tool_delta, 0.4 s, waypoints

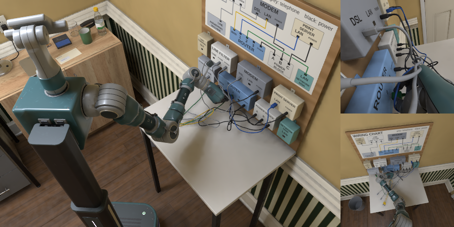R 211 1130 1058, 70 63 35, 39 8 -92, 0, tips 8 41 121, 16 63 126, 7 45 63, -11 42 56, -22 41 51. Base. Camera 1248, -6 76 65, 100 8 0

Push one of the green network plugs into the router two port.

R492507495501501499511t508486504i499502500m499499510r500499506l500498505 B500500500
